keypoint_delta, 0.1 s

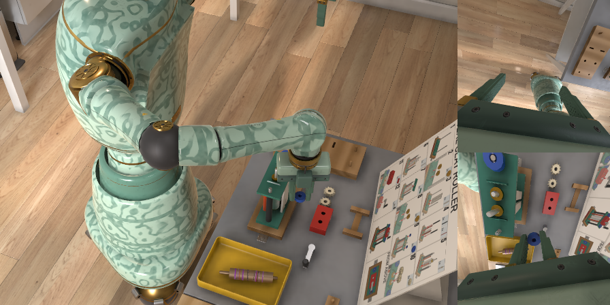R 142 1121 849, 0 100 -2, 100 0 0, 24. L 247 1010 1390, 0 100 0, -37 0 -93, 110. Base. Camera 1280, -1 75 66, 100 2 0

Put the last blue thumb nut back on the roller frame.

R464469513507498492485500512 L500500500500500500500500500 B500500500
